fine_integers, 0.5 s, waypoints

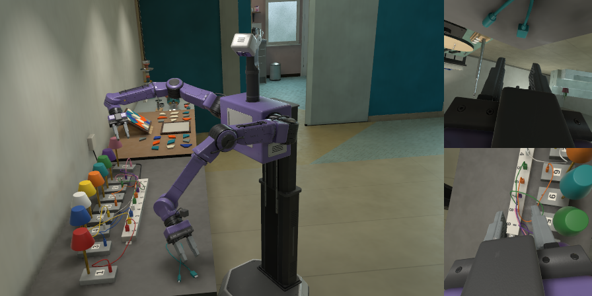R 532 -469 1116, 6 64 -77, 99 -15 -5, 41. L 598 338 897, -3 76 -65, -100 -4 0, 40. Base. Camera 1105 1406 1757, -49 -79 -36, -84 54 -4
53242,-46853,111582,-19688,-16569,-6652,4051,59761,33841,89709,-17465,16767,8092,3972,0,0,0

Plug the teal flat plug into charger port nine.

53184,-46860,111596,-19680,-16566,-6656,4051,59754,34071,88112,-17421,16712,8102,3972,4,0,-6
